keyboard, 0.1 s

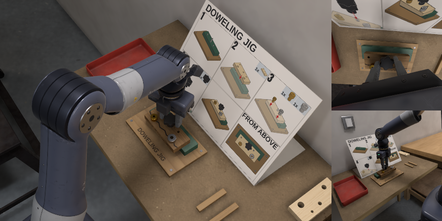R 11 972 659, 0 100 0, 83 0 -56, 40. Base. Camera 1055, 0 82 58, 100 0 0

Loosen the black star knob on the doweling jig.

> q13 x39
